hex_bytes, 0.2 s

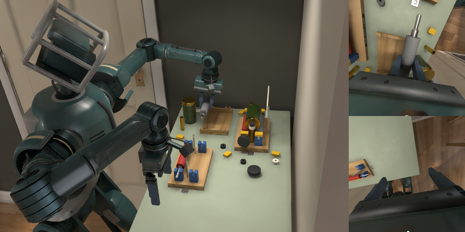R -96 686 762, 0 100 -1, -23 -1 -97, 110. L 55 836 1395, -16 99 4, -96 -17 24, 29. Base. Camera 957, -5 53 85, 100 9 0

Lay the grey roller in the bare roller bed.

800800800800800800000A2F7FE74E84F7FB800FFD800800800
